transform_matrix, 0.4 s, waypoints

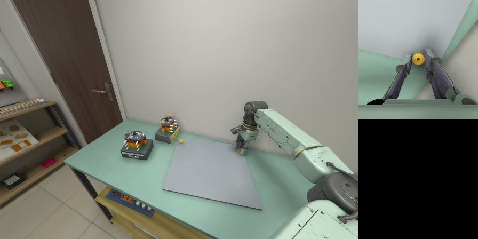R 814 -102 832, 0 0 -100, 89 45 0, 26. Base. Camera 239 34 1313, 79 32 -52, 37 -93 0
matrix: -0.447 0.894 -0.001 0.814 0.894 0.448 0.001 -0.102 0.001 -0.001 -1.000 0.832; gripper: 0.026
base: 0.000 0.000 0.000

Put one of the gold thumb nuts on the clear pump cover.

matrix: -0.517 0.856 -0.002 0.808 0.856 0.517 0.001 -0.084 0.002 -0.001 -1.000 0.856; gripper: 0.018
